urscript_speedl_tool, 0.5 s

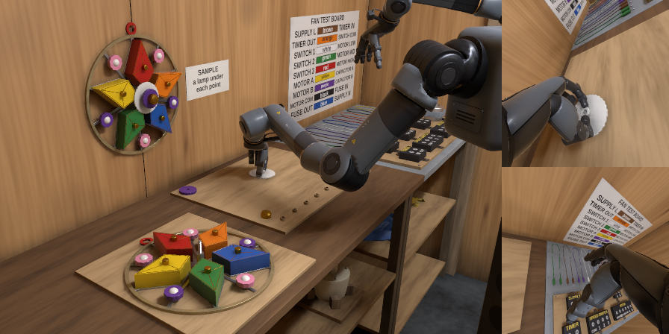R 383 243 1569, 0 100 0, -30 0 95, 96, tips 17 -13 122, 29 106 123, 6 107 125, -18 107 121. L 33 570 1419, 0 100 0, -7 0 -100, 6, tips 17 -29 107, 25 -59 109, 6 -44 70, -13 -40 62. Base. Camera 586, 0 36 93, 100 0 0

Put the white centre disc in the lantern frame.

speedl(in_tool([0.000, 0.000, 0.000, 0.00, 0.00, 0.00]), a=5) # right
rq_move(0) # right
set_thumb([0.000, 0.000, 0.000]) # right
set_index([0.000, 0.000, 0.000]) # right
set_middle([0.000, 0.000, 0.000]) # right
set_ring([0.000, 0.000, 0.000]) # right
speedl(in_tool([-0.019, 0.096, -0.146, 0.00, -0.01, -0.26]), a=5) # left
rq_move(255) # left
set_thumb([0.000, -0.002, 0.000]) # left
set_index([0.000, 0.000, 0.000]) # left
set_middle([0.000, 0.000, -0.007]) # left
set_ring([0.000, -0.002, -0.006]) # left
set_base([0.000, 0.000, 0.000])
